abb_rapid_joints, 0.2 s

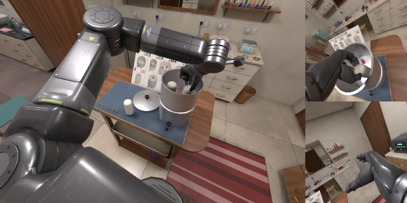R joints 13 50 70 139 -98 91 -104, 282 -370 1372, 75 60 -30, 67 -68 32, 96, tips 15 -12 123, 21 106 124, 4 106 125, -13 107 122, -28 104 102. L joints 109 22 -105 99 71 -93 109, 507 119 1118, 0 -1 -100, -83 -56 0, 30, tips 15 -24 124, 24 -69 125, 6 -69 125, -10 -40 66, -22 -40 59. Torso joints 379. Base. Head 30 48. Camera 59 71 1471, 58 32 -75, 50 -87 2
T_ROB_R: MoveAbsJ [12.5,50.0,70.4,138.9,-98.3,91.2,-104.2], vmax, fine, tool0;
T_ROB_R: g_MoveTo 96.0;
T_ROB_R: Set_thumb [15.0,-12.1,123.1];
T_ROB_R: Set_index [21.1,105.7,124.2];
T_ROB_R: Set_middle [4.0,106.4,125.3];
T_ROB_R: Set_ring [-12.5,106.7,121.6];
T_ROB_R: Set_little [-28.1,104.4,102.2];
T_ROB_L: MoveAbsJ [109.2,21.8,-105.0,98.8,71.1,-92.8,109.2], vmax, fine, tool0;
T_ROB_L: g_MoveTo 29.7;
T_ROB_L: Set_thumb [14.7,-24.5,124.4];
T_ROB_L: Set_index [23.7,-69.2,125.4];
T_ROB_L: Set_middle [6.4,-69.2,125.5];
T_ROB_L: Set_ring [-9.9,-40.0,65.8];
T_ROB_L: Set_little [-21.5,-39.6,59.3];
Set_torso [379.2];
Set_base [0.0,0.0,0.0];
Set_head [29.9,48.1];

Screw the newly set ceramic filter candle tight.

T_ROB_R: MoveAbsJ [12.6,50.0,70.4,139.0,-98.3,91.2,-104.1], vmax, fine, tool0;
T_ROB_R: Set_thumb [14.9,-12.0,123.1];
T_ROB_R: Set_index [21.1,105.6,124.2];
T_ROB_R: Set_ring [-12.6,106.7,121.6];
T_ROB_L: MoveAbsJ [109.6,12.4,-108.2,86.0,82.2,-104.2,130.3], vmax, fine, tool0;
T_ROB_L: g_MoveTo 30.0;
T_ROB_L: Set_thumb [14.9,-24.7,124.6];
T_ROB_L: Set_index [23.7,-68.6,125.4];
T_ROB_L: Set_middle [6.3,-69.2,125.5];
T_ROB_L: Set_ring [-10.0,-39.9,65.7];
T_ROB_L: Set_little [-20.9,-39.7,58.7];
